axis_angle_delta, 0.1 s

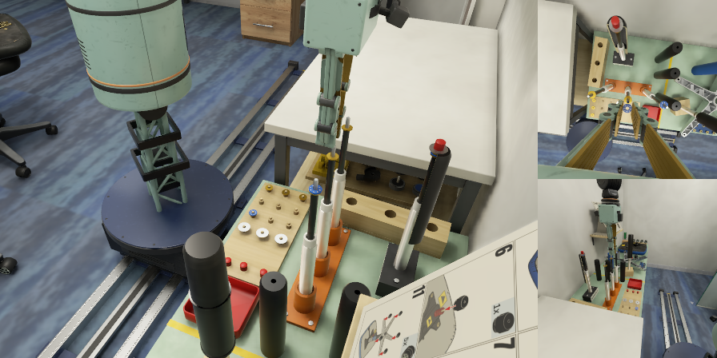R 163 -720 397, 0 1 -100, -78 -63 0, 21. Base. Camera -213 -1197 799, 36 67 -65, 88 -48 0

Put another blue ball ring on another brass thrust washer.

position: 0.7 -0.9 -0.4; rotation: -0.95 -0.31 0.01 0.8; gripper: 1.3
base: 0.0 0.0 0.0
